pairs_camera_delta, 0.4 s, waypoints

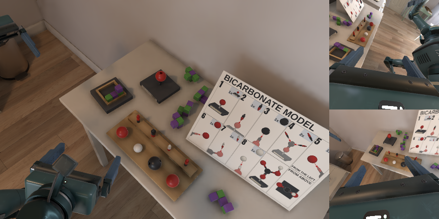R -157 96 499, 13 -39 91, 97 22 -4, 110. L -416 -137 683, 57 81 12, -62 52 -59, 110. Base. Camera 839, 7 -53 -85

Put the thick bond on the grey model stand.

R: position x=+0 y=+0 z=+0 rotation rx=+0.0 ry=-0.1 rz=+0.0 | L: position x=+0 y=+0 z=+0 rotation rx=+0.0 ry=+0.0 rz=+0.1 | base forward=+104 left=-53 turn_left=+5.1
